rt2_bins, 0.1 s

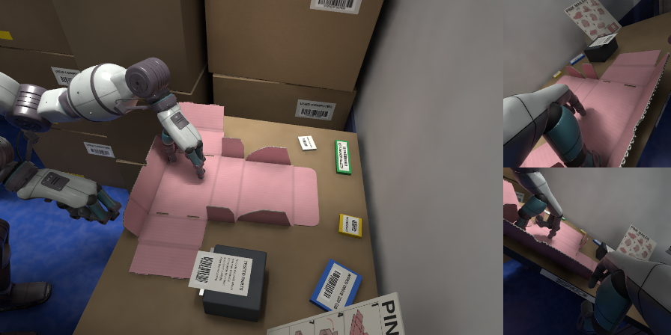R 564 -92 778, 19 -8 -98, 91 -35 21, 16, tips 24 32 134, 26 83 135, 9 54 93. L 767 69 762, 0 -1 -100, -71 71 -1, 55, tips 21 -6 153, 21 -110 155, 8 -54 93. Base. Camera 808 -544 1415, 16 66 -74, 98 -18 5

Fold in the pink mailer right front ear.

0 132 127 128 129 132 126 220 128 128 128 128 128 128 128 128 128 128 128 128 128 128 128 130 128 128 128 128 129 128 128 128 128 128 128 128
